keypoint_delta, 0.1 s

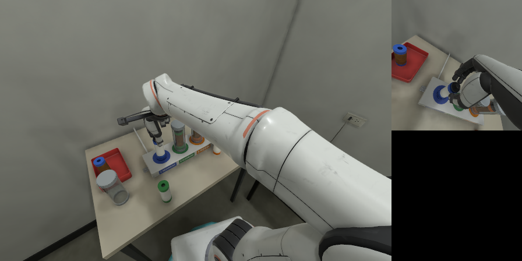R -165 440 446, 0 100 0, -48 0 88, 45, tips 21 34 176, 34 99 178, 8 100 177, -14 60 82, -31 58 75. Camera 609, 0 67 75, 100 0 0

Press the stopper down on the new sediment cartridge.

R498468503503501495498501505t500497500i500502500m500502500r500497506l501497506
